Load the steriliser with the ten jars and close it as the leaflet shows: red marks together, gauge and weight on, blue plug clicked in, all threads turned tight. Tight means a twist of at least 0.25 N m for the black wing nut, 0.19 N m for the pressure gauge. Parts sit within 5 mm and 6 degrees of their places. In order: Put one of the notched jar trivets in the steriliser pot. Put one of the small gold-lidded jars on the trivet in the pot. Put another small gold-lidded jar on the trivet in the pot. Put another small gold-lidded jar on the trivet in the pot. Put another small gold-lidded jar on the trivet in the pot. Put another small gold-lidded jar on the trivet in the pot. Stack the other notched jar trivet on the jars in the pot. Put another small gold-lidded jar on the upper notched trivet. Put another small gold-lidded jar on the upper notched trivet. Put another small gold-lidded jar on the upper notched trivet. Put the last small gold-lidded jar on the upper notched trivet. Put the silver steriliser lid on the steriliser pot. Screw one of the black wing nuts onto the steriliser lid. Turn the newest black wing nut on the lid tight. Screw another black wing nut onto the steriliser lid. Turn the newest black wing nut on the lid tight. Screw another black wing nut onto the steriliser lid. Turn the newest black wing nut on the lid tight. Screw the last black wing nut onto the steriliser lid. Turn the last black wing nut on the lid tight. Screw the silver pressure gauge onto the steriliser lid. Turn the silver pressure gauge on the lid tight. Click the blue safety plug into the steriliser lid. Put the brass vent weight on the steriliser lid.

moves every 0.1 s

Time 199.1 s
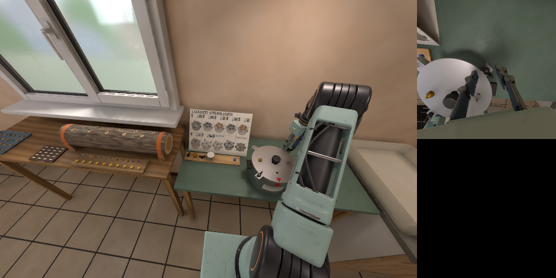C545 R614649384500600499594500534051e568539321

R501500500500441500500
R500500500500442500500
R500500500500441500500
R500500500501442500500e510500493
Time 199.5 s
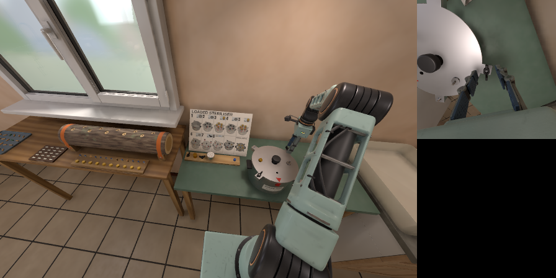C545 R614649384500600499533501595051e574539317

R500500500501442500500
R500500500500441500500
R501500499500441500500
R500500500500441500500
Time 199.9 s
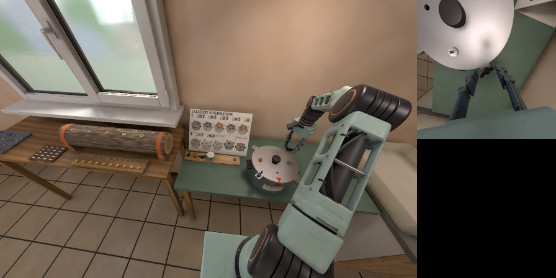C545 R615649384500600500446501584051e579539313

R500500500500455500500
R500500500500479500500
R500500500500495500485
hold
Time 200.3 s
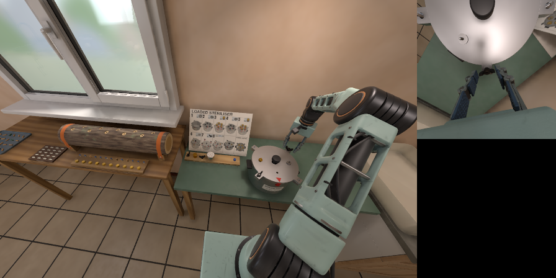C545 R615649384501600499423501564045e582540312

hold
hold
hold
R500500499500500500493
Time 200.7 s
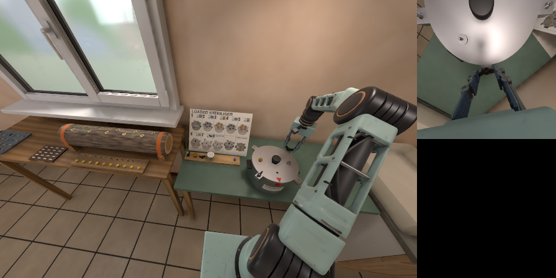C545 R614649384500600500424501564040e582540312

R500500499500514500504
R500500499500538500500
R500501499500554500500
R500501499500558500500
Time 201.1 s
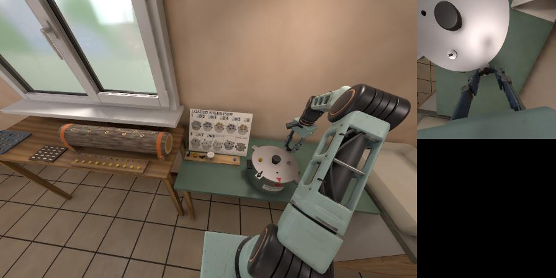C545 R614649384501600500473500596040e579539314

R500501499500559500500
R500501499500560500500
R500501499500559500500
R500501499500559500500
